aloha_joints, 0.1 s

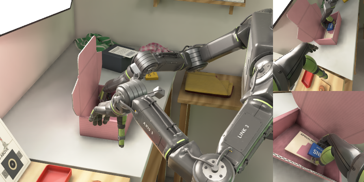R joints 49 19 -57 98 18 -87 56, 540 -52 31, 4 -1 -100, 100 1 4, 45, tips 14 13 124, 21 72 125, 4 72 125, -13 73 121, -27 68 109. L joints 43 58 -35 113 76 -69 -8, 471 225 122, 8 -2 -100, -66 74 -7, 96, tips 15 12 123, 21 -106 124, 4 -106 125, -13 -107 122, -28 -104 102. Torso joints 380. Base. Camera 205 1264 856, 16 -86 -48, -98 -20 3
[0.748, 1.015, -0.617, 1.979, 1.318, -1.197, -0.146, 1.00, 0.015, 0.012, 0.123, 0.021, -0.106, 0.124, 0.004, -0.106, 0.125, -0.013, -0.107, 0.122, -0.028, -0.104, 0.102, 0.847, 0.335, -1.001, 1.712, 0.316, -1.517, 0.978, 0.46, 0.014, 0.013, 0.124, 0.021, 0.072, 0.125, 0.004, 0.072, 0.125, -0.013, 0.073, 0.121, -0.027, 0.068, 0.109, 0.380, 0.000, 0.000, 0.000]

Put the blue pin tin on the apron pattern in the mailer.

[0.748, 1.015, -0.617, 1.980, 1.318, -1.197, -0.146, 1.00, 0.015, 0.012, 0.124, 0.021, -0.106, 0.124, 0.004, -0.106, 0.125, -0.012, -0.107, 0.122, -0.028, -0.105, 0.102, 0.846, 0.336, -1.002, 1.713, 0.313, -1.515, 0.979, 0.31, 0.014, 0.028, 0.122, 0.021, 0.065, 0.124, 0.004, 0.068, 0.124, -0.013, 0.070, 0.121, -0.027, 0.068, 0.109, 0.380, 0.000, 0.000, 0.000]
